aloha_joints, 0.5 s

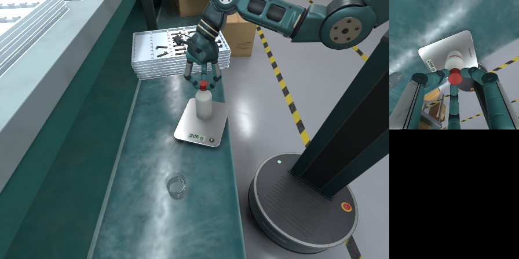R joints 69 29 73 30 -75 131, 310 -454 171, 0 0 -100, -93 36 0, 27, tips 0 -20 153, 21 12 153, -20 11 152. Torso joints 790. Camera 691 -82 584, -42 -47 -77, -71 70 -4
[1.207, 0.503, 1.275, 0.522, -1.305, 2.289, 0.19, 0.000, -0.020, 0.153, 0.021, 0.012, 0.153, -0.020, 0.011, 0.152, 0.790]

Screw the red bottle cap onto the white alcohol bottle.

[1.207, 0.502, 1.275, 0.522, -1.305, 2.289, 0.06, 0.000, -0.002, 0.145, -0.001, 0.000, 0.141, -0.001, 0.000, 0.142, 0.790]
